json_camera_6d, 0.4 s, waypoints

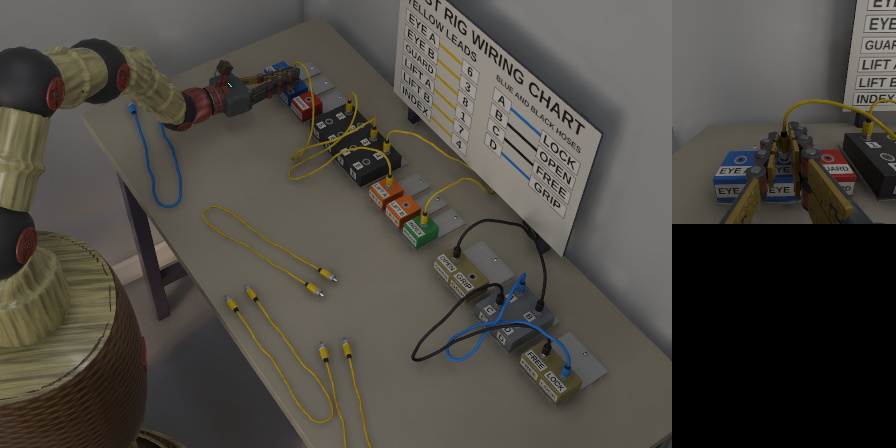R -107 -333 2108, 83 -34 43, 54 63 -55, 13. Base. Camera 1502, 1 -63 -78
{"arm": {"position": [-0.107, -0.333, 2.108], "rotation": [0.086, -0.694, -0.715, 0.544, 0.634, -0.550], "gripper": 0.013}, "base": [0.000, 0.000, 0.000]}

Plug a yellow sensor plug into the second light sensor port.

{"arm": {"position": [-0.108, -0.324, 2.117], "rotation": [0.094, -0.700, -0.707, 0.552, 0.628, -0.548], "gripper": 0.000}, "base": [0.000, 0.000, 0.000]}
